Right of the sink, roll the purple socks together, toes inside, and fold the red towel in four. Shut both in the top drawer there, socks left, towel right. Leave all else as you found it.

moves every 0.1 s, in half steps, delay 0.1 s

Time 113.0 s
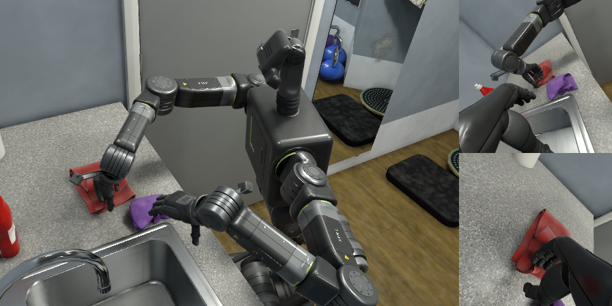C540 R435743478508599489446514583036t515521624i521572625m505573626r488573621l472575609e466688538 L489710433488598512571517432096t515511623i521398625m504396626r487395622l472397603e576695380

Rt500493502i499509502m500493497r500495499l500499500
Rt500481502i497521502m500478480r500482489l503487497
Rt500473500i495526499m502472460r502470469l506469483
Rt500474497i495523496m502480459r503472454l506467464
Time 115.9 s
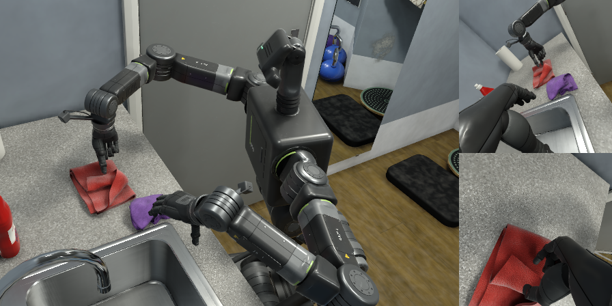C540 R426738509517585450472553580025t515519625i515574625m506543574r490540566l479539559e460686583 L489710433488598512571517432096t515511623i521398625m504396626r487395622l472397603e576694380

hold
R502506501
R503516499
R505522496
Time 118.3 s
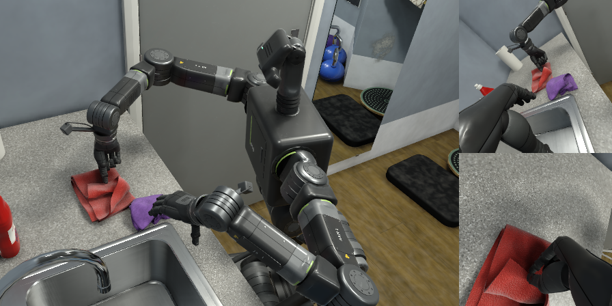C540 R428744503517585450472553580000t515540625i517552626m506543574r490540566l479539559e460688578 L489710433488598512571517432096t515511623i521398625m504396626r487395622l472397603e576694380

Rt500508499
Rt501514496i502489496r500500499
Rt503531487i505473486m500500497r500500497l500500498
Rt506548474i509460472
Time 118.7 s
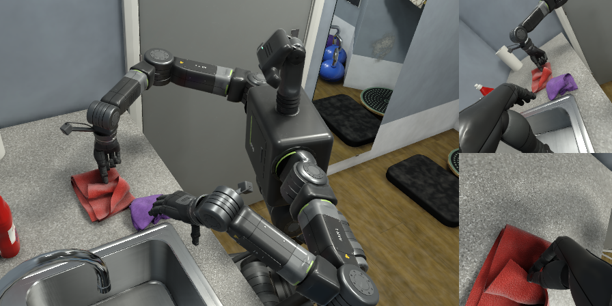C540 R428744503517585450472553580000t515540626i517550625m506543574r490540566l479539559e460688578 L489710433488598512571517432096t515511623i521398625m504396626r487395622l472397603e576694380

Rt508551470i510458468m500500497r500500497l500500497
R503492499505498503500m500500497r500500497
R503484495513496505500t513539475i507471476m500500497r500500497l501501498
R505476491519492508500t513536477i506476480m500500497r500500497l501501498
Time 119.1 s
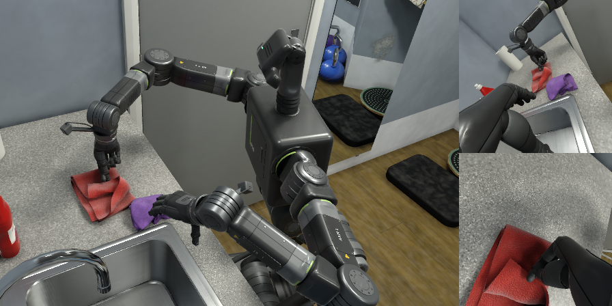C540 R428743503517586451472552581000t507554621i520534618m506546571r490540563l479539556e460688578 L489710433488598512571517432096t515511623i521398625m504396626r487395622l472397603e576694380

R505474491520492509500m500500497r500500497l500501498
R504476493520492509500t514533479m500500498l500500498
R503480495517494507500t508487505i495523511r500501498l500500498
R504488497t508486505m501496501r500501501l500500501
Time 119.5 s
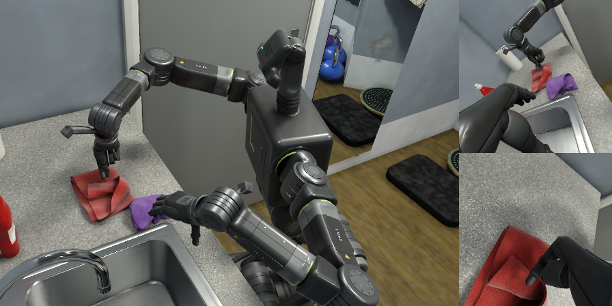C540 R429739502515592465465538585000t507558619i521527614m506549569r490540559l479541554e460683570 L489710433488598512571517432096t515511623i521398625m504396626r487395622l472397603e576694380

R502494501504500502500t508486504i497522510m501495503r500500504l500499504
Rt509510494i502497499m501496501l500499503
R501498503500500500500t507510494i502493497m500500497r499501497l500501498
Rt506501500i501503502m500500497r500500497l501501498
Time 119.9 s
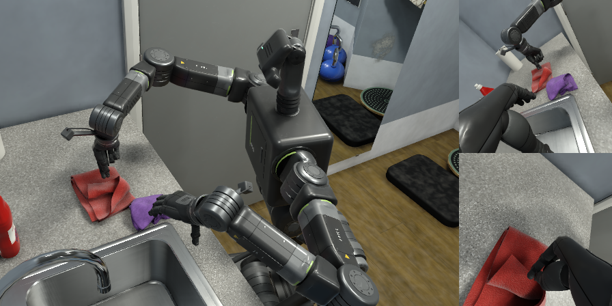C540 R429738501513594469463534587000t508550621i519540621m507545571r491540562l479540556e460682567 L489710433488598512571517432096t515511623i521398625m504396626r487395622l472397603e576694380

R498490508502492501500t505497502i501506503r500500498l501500499 Lt500492501i500504500m500505500r500505500l501521506
R490474518505480503500t505487504i500516505m500499503r500500502l500500502 Lt500486501i500509500m500510500r500511500
R483456532508468507500t504477504i499526504m500498504r500500504l500500502 L493498512t500486501i500508500m500511500r500511500l501517505
R480444546510458510500t504474503i499529503m500499505l501498503 L475500530498502499500t500490500i500505499m500511500r500511500l500509501
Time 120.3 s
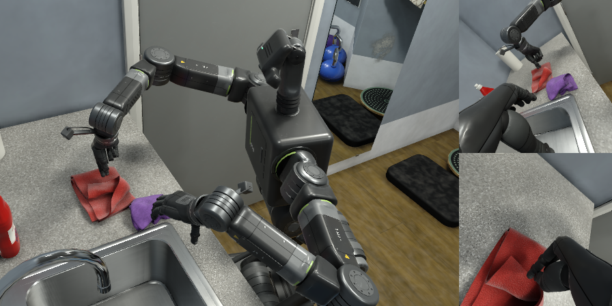C540 R428736503515595471458532585000t508549621i519542622m506545568r490541560l479540554e461680568 L489710433488598512571517432086t515503625i521403627m504401626r488401622l472413608e576694380

R479446559513452514500i499523501m500500504l501498503e512460550 L456500551498504499500t500490500i500507499m500512500r500511500
R479454573514450517500i499510500r500500502l500499503 L440502565499506497500t500489500i500509500m500512500r500512500l500503500e412474502
R482466584514450521500t501497500i498503500r500500502 L433502573497506496500t500490500i500510500m500512500r500512500e400464507
R485472594512450525500i498500500 L428500579496506498500t500492500i500511500m500505500r500505500
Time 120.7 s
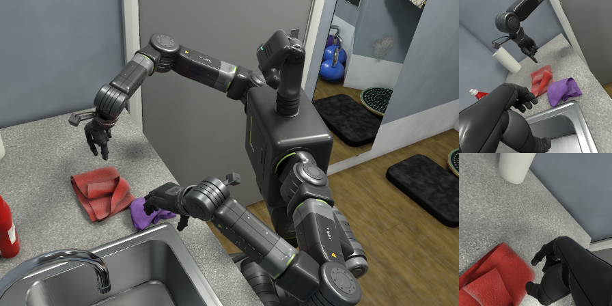C540 R424726514513598484430520569018t512524624i518570626m506544574r490540564l479539558e463673578 L481711442489599512569516430060t515490625i521413626m504416626r488415622l472422609e564691380

R490480599511450526500t502500501r500500502 L428502582496506498500t500498500m500505500r500505500
R490482602511450526500 L427502581498506499500t500498500
R491482600513452527500t501501500 L428504579498508499500t500497499m500503499
R490484602513452527500i499499500e563518623 L426504578496508498500t500490498i500505499m500504499e397476544
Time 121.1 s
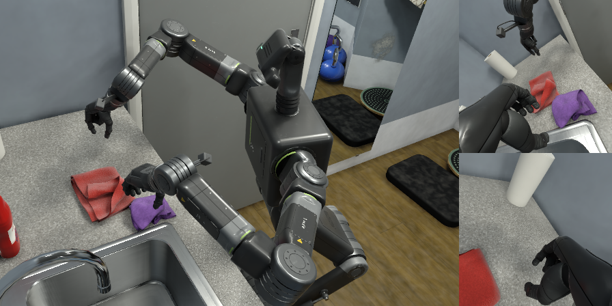C540 R420722534499600495409501541019t514523624i516570626m506544574r490540566l479539559e469672602 L466711458492599510566513426045t515483625i521424626m504424626r488423622l472422609e542685384

R491484600510450528500t501501500 L426506578495508497500t500499500i500501500m500501500e400472555
R497488594507448524500 L428510579494506499500
R507496583505448521500 L432518579493508496500i500498500m500498500
R514502571503446515500 L432526579491508495500t500502500m500499500
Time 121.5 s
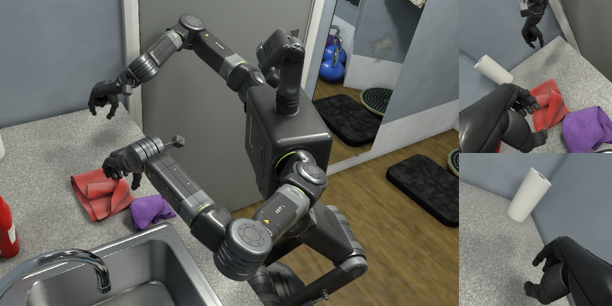C540 R418719554481598499402481506018t515524624i515570626m506544574r490540566l479539559e484678626 L451713473495600507562509422039t515479624i521426626m504426625r488424622l472422609e521680395

R520510559501446512500 L433530577488510493500
R525514550500446509500 L434532576488510493500t500501500e417496594
R527514542498450508500 L435534574489510492500e426500599
R523510533497458505500 L435536574488508493500
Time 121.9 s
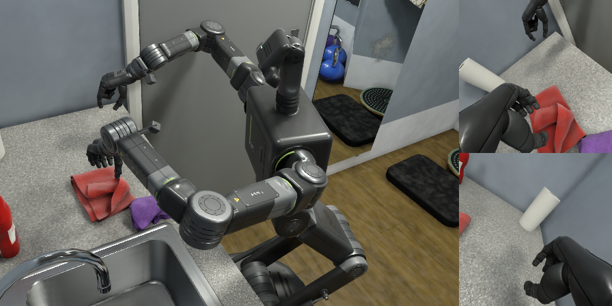C540 R421721567474596491409473469018t515524624i515570626m506544574r490540566l479539559e502689642 L437719490501600500557499418042t515481624i521425625m504425625r488424622l472422609e502680413

R515506522498472504500 L440540572489508494500
R509500509499486502500 L446544571493506496500
L456544560496504498500
L466540550
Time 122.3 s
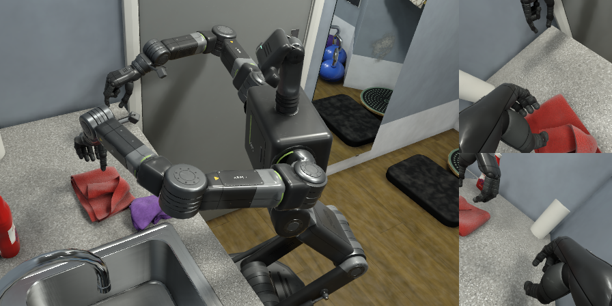C540 R424723572474595484418469451018t515524624i515570626m506544574r490540566l479539559e511694647 L425728505506600492552490415042t515482625i521425625m504425625r488424622l472422609e490683435

L478528532
L492514514
hold
hold
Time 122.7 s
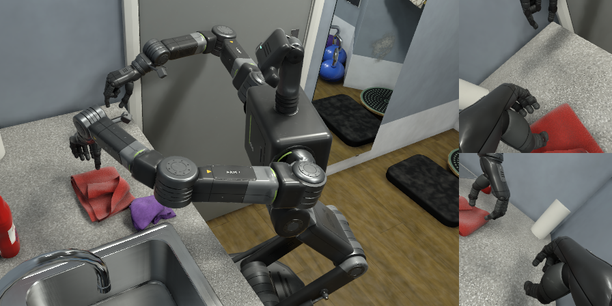C540 R424723572474595484418469451018t515524624i515570626m506544574r490540566l479539559e511694647 L419735513506599491551489415042t515482625i521425625m504425625r488424622l472422609e486687445

hold
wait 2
L502496496
R502496496 L503496495
hold
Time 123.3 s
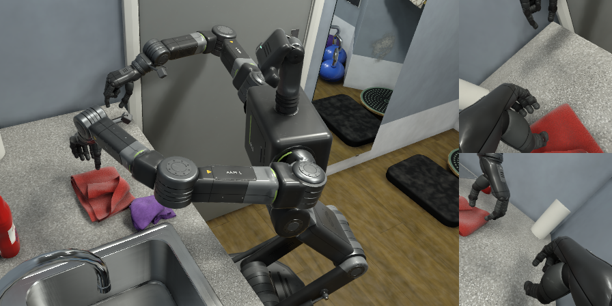C540 R424723572474595484418470451018t515524624i515570626m506544574r490540566l479539559e511694647 L419735512506599491551490415042t515482625i521425625m504425625r488424622l472422609e486687445

hold
R504498497
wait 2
Rt500497501i500504501m500499503
Rt500487502i500516502m499502519r500497509l500500502
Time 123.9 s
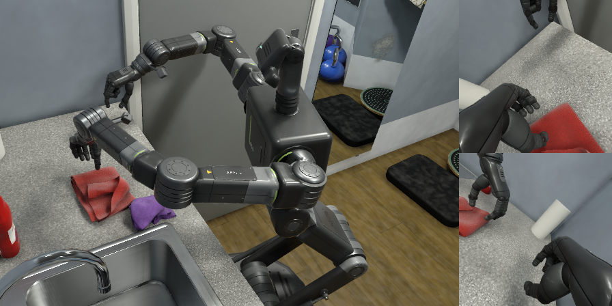C540 R424723571474595484418469451018t515524624i515570626m506544574r490540566l479539559e511694647 L419734512506599492551490415042t515482625i521425625m504425625r488424622l472422609e486687444

Rt500474500i502526500m497523541r498506534l501500523
Rt500469498i502528498m496547545r496542554l497520545
Rt500476497i505521497m499558530r496560545l493556542
Rm500537510r497554521l491561521
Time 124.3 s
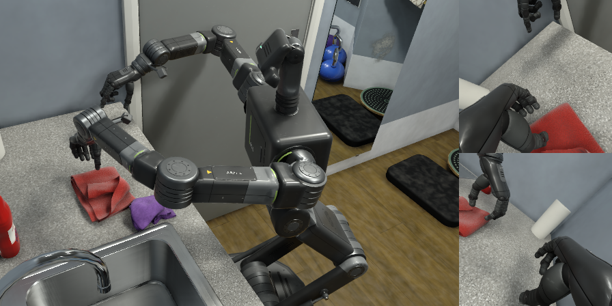C540 R424723571474595484418470451063t515501626i517595627m504563615r489547602l480539584e511694647 L419734512506599492551490415042t515482625i521425625m504425625r488424622l472422609e486687444

Ri503504499m501521500r502528502l496540501
Rr501515497l500516495
Rt500501501i501497501m500498500r501504498l501492503 L504500497
Rt500507501i500491501m500489500r500495499l501490504 L503512499e497500505
